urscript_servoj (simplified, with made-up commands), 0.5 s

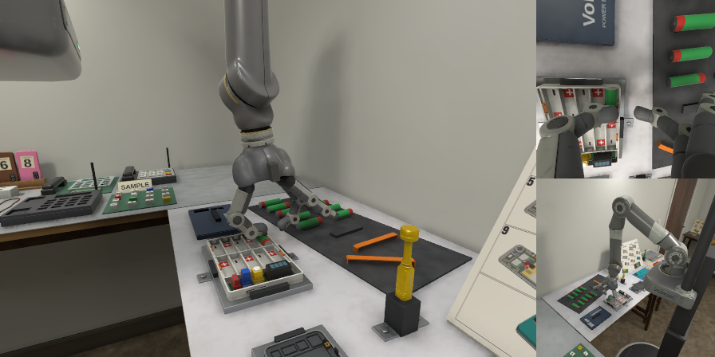R joints -13 54 -5 129 -4 -12 29, 443 48 34, 13 -2 -99, 98 -13 13, 22, tips 0 -22 155, 30 121 160, 0 23 160, -30 122 159. Torso joints 972. Camera 184 -407 270, 47 85 -24, 87 -49 -3
servoj([-0.2328, 0.9478, -0.0794, 2.2575, -0.0766, -0.2173, 0.5099])
rq_move(219)
set_thumb([0.000, -0.022, 0.155])
set_index([0.030, 0.121, 0.160])
set_middle([0.000, 0.023, 0.160])
set_ring([-0.030, 0.122, 0.159])
set_torso([0.972])

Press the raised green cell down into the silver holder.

servoj([-0.2999, 0.8970, -0.0966, 2.2221, 0.0280, -0.1123, 0.5828])
rq_move(209)
set_thumb([0.000, -0.027, 0.160])
set_index([0.030, 0.124, 0.158])
set_ring([-0.030, 0.126, 0.155])
